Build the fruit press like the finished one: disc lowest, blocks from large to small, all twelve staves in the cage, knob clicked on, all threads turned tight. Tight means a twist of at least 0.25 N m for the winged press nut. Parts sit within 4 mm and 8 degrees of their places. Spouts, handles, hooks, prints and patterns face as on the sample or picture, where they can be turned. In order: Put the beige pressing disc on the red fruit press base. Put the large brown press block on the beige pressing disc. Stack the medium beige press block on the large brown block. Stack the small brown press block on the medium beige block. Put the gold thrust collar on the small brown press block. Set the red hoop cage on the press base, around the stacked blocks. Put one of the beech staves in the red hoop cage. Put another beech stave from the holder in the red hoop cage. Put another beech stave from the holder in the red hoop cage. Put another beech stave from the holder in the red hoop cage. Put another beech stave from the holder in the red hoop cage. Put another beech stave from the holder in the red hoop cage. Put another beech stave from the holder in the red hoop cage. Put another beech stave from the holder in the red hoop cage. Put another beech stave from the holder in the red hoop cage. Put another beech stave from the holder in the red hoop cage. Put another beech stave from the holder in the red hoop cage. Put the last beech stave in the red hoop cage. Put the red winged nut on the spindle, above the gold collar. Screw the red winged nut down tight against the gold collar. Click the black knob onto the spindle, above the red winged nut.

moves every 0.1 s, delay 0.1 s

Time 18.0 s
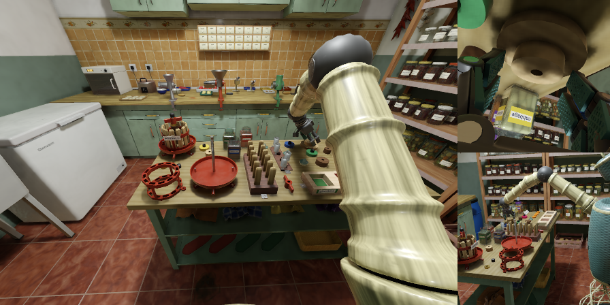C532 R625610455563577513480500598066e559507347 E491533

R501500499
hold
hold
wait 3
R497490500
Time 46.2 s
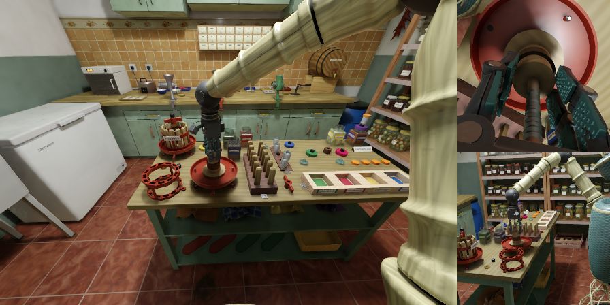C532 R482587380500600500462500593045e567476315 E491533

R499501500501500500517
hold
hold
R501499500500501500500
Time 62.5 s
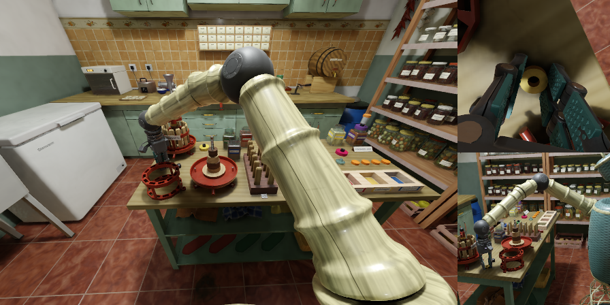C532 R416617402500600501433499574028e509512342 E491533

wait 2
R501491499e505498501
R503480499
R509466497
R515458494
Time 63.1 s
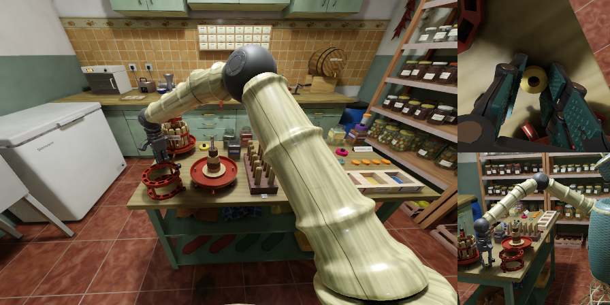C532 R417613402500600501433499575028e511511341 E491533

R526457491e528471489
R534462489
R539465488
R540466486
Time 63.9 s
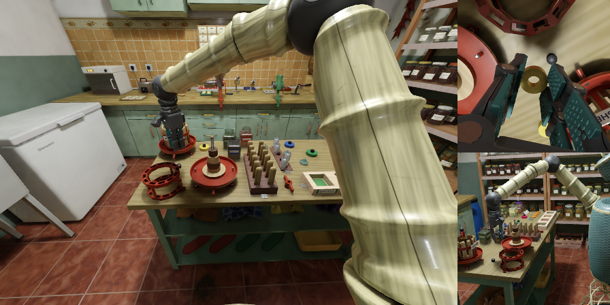C532 R444582393499600501433499574028e539486328 E491533

R541467487e539482480
R541467487e540485480
R540467487e539487479
R540467487e537488478
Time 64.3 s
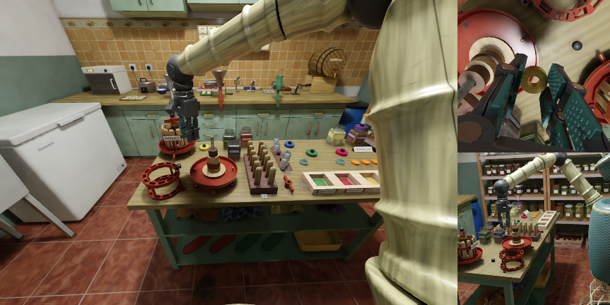C532 R462568387499600501433499574028e557478319 E491533

R539471487e536489479
R537478488e534492481
R526495492
R512511496
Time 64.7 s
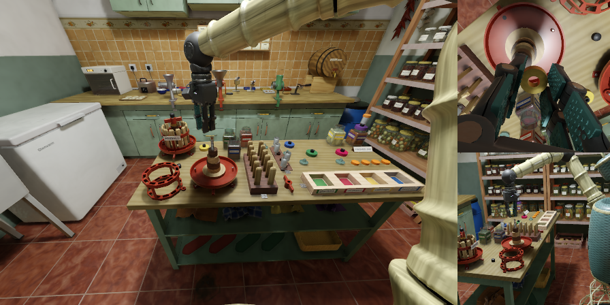C532 R479555381499600501433499574028e573473310 E491533

R503512500
hold
hold
hold
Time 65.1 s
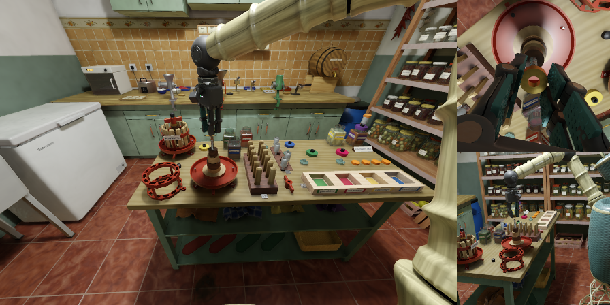C532 R482558380500600501433499574028e576473309 E491533

hold
hold
R499506499
R499511499499500500500
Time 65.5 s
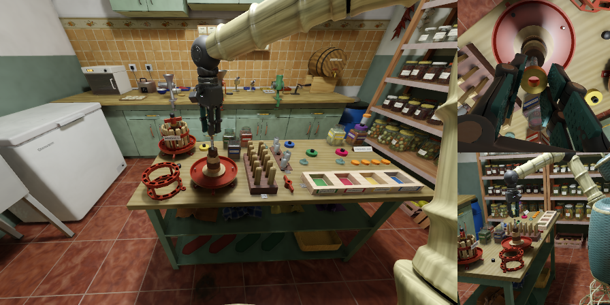C532 R482559380500600501433499574028e576473309 E491533

R499513500
R500512501
R500516500e502504506
R500521500e501506508
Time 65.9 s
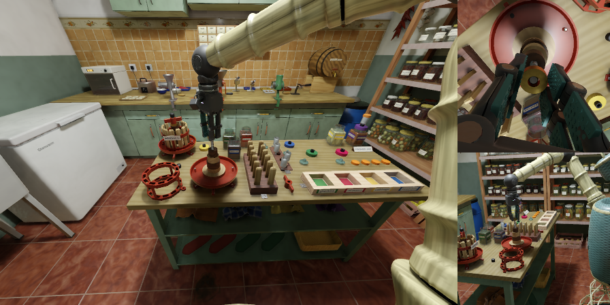C532 R482564380500600500433500574028e575474311 E491533

R500525500e499505508
R500525499e498505507
R499519499e498503506
R500512500
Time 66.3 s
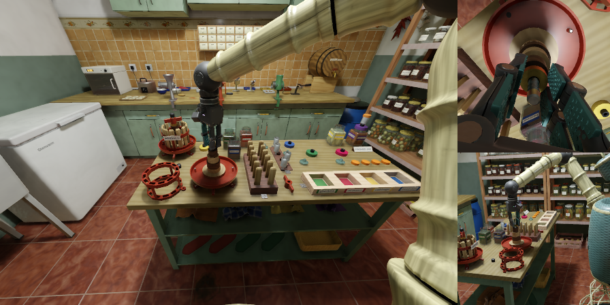C532 R482575380500600500433500574028e574476314 E491533

R500505500
hold
R500501500500500500500
hold
R500502500500500500518
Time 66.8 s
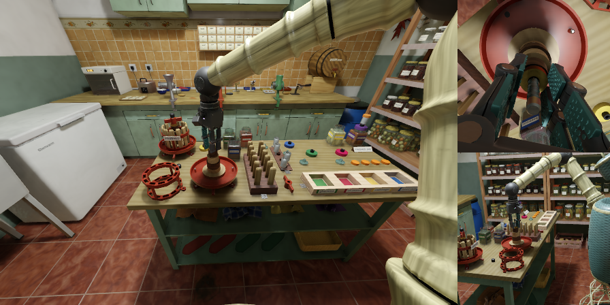C532 R482577380500600500433500574028e574477315 E491533

hold
hold
hold
R500497499
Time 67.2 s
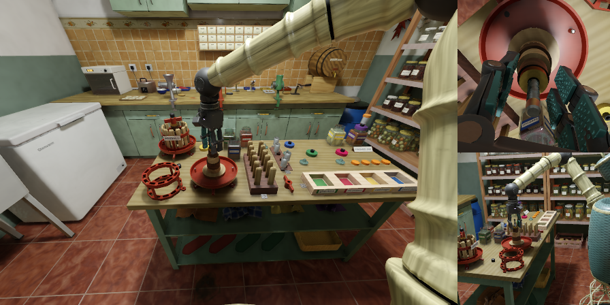C532 R482578380500600500433500574046e574477315 E491533

R499490499
R496484498500501500500
R483485491500504500500e489493493
R470492483500507500500e477492493
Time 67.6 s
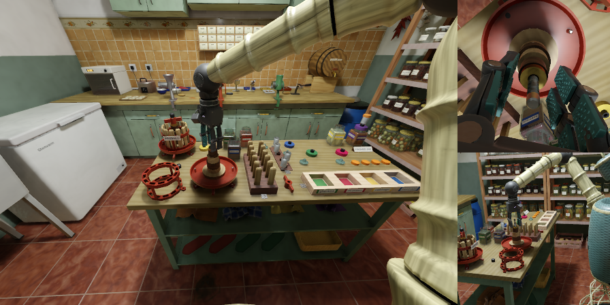C532 R482574380500600500434500575046e574476314 E491533

R462504478500509500500e468492494
R460514477500509500496e464493496
R460519477500509500500e461495497
R459520477500509500500e460497496
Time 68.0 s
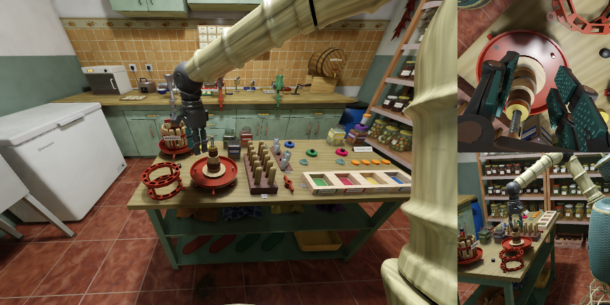C532 R467575372500600500443500582045e561473311 E491533

R458519476500509500500e459498496
R458519475500508500500e459499495
R460519477500508501500e460500494
R463518479500508501500e463501494
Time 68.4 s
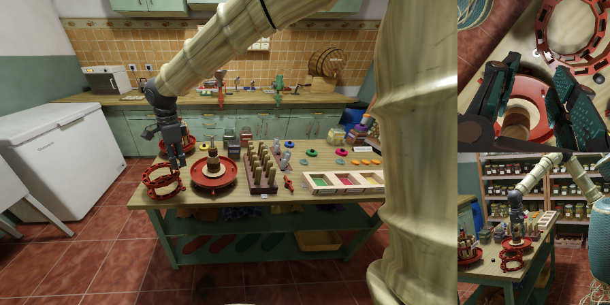C532 R449583361501600500455500589042e542471309 E491533

R472513483500506500500e471501495
R481509488500504500500e481501497
R491504495500502501500
hold
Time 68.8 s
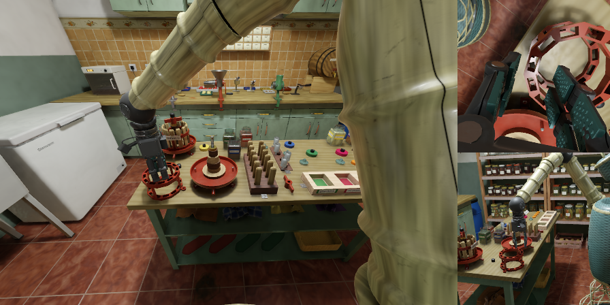C532 R436589354501600500463500593042e529472307 E491533

R500500500
hold
hold
hold
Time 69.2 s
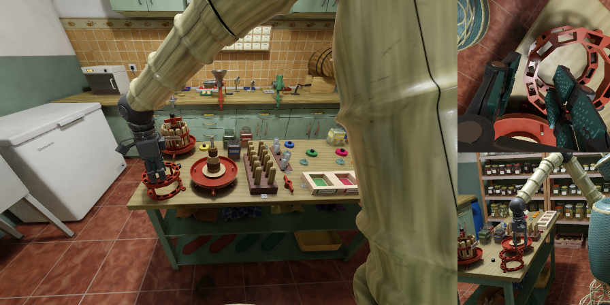C532 R435590354500600500464500593042e529472307 E491533

R501513500
R500525500
R500527501
R500520501e493506507
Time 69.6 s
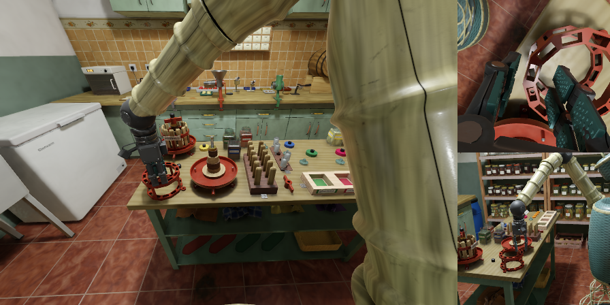C532 R435595354500600500464500593042e527473309 E491533

R501512500e497504505
R501506500500501500468e499502502
Re499501500
R499501499
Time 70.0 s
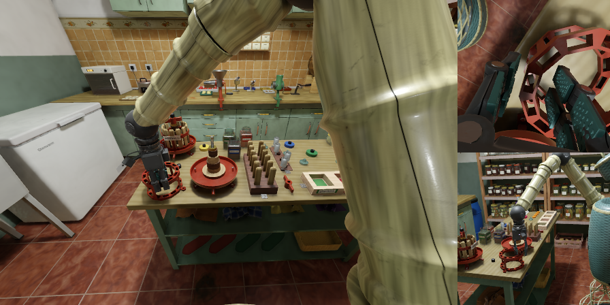C532 R436601354500600500464500593042e524475311 E491533

hold
hold
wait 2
R500491500
R500479500500499500500
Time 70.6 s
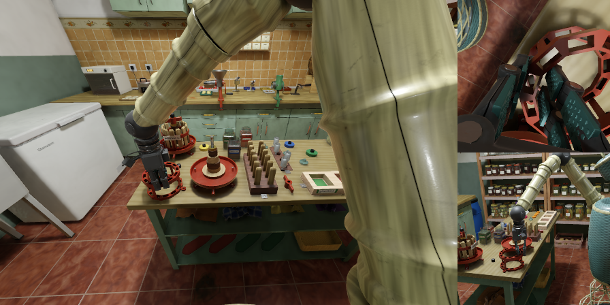C532 R435601354500600500465500594023e524475310 E491533

R500462500501498500500e515489490
R499448500502498501500e519486486
R499442500502498501500e519485483
R500443500502498501500e518487483
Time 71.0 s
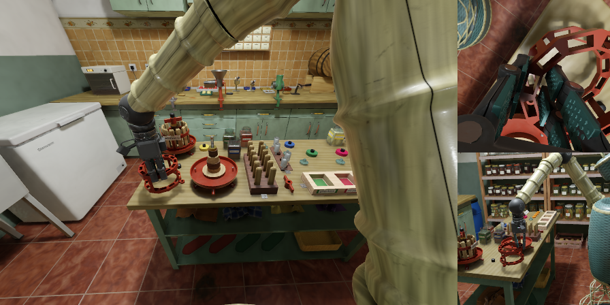C532 R435588354500600499463501593023e530472307 E491533

R502443501502498501500e518488484
R505443502502498501500e519489485
R514447503501498501500e523490486
R524453506501498501500e529491488
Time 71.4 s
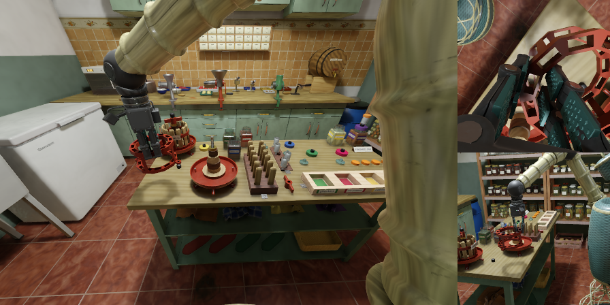C532 R437564354500600500460500592023e538467301 E491533

R536462510502498501500e536493490
R544471512502498500500e541495492
R549478512501498500500e544497493
R551482513501497500500e544499494
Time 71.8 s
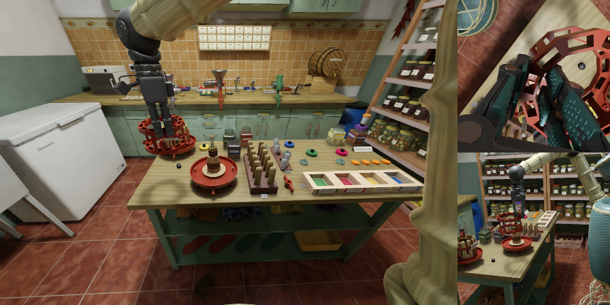C532 R451547358500600501457499590023e552464297 E491533

R552484513e544501493
R552486514502498501500e544502493
R550493513502498501500e543504494
R548504512501498500500e539506497
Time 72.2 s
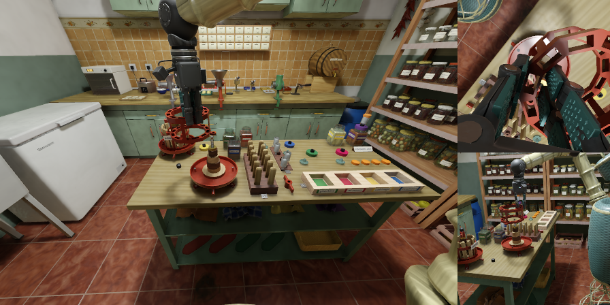C532 R473541363499600501454499589023e572465295 E491533

R536523509501497500500e529508502
R522541506e518509507
R510550503502498500500e508508511
R503552501501498500500e501508514
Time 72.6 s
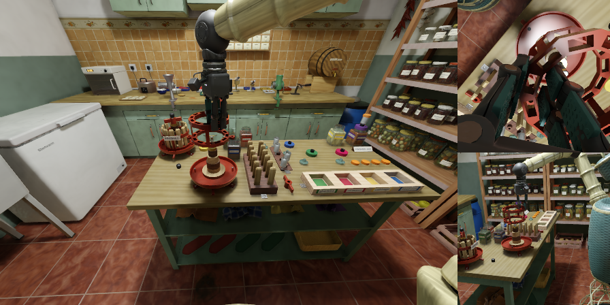C532 R489551367499600502451498587023e584468296 E491533

R500551499501498501500e497507515
R499548499501498501500e496507515
R500537499502498501500e497506512
R500524499
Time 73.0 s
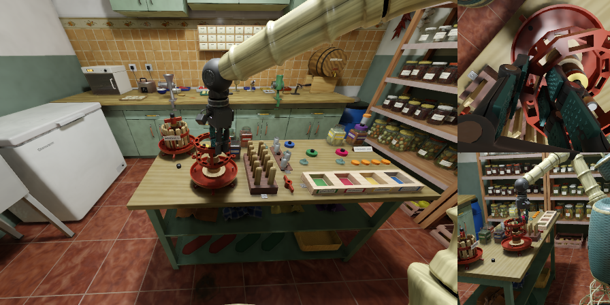C532 R490574368499600502448498586023e583472304 E491533

R499510499
hold
hold
hold
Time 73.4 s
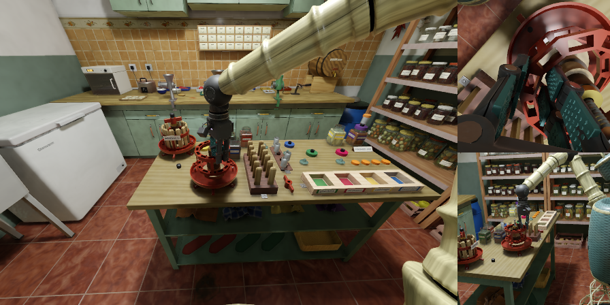C532 R490581368499600502447497585023e582473306 E491533

hold
hold
R499497499
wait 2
R500498500502500501500
hold
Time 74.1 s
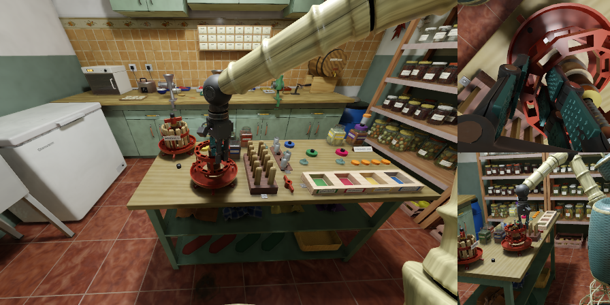C532 R490581368499600502447497585023e582473306 E491533

R500498499
R500502500500499501500
R500507500499499501500
R500510501
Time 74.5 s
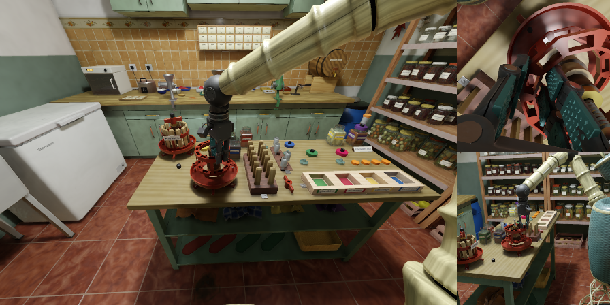C532 R490582368498600503447497585023e582473306 E491533

R500509500
R499507499
R500508500e499504505
R500509500
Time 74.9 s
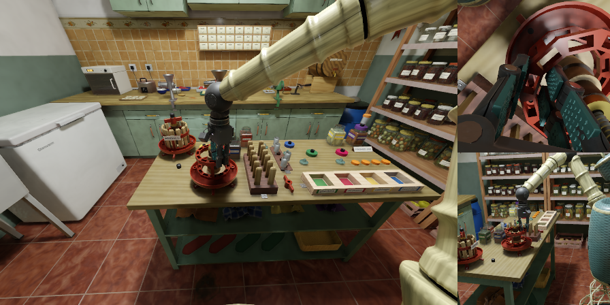C532 R490586368498600501447498585023e581474308 E491533

R500508500
R499503499
R499500499
hold
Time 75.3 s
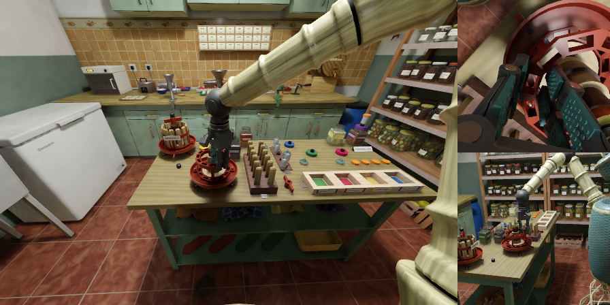C532 R490590368498600502447498585023e580475310 E491533

hold
R500501500500500500514
hold
hold
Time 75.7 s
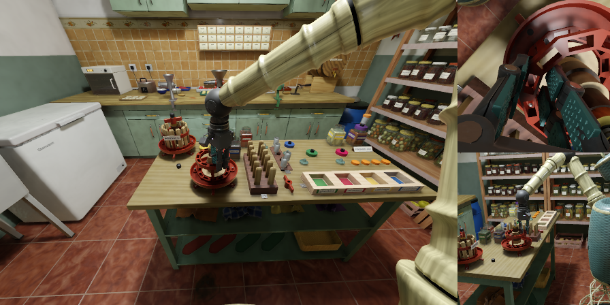C532 R490590368498600501447498585028e580475311 E491533

hold
R501495499
R503487499500501500500
R513483498500505500500
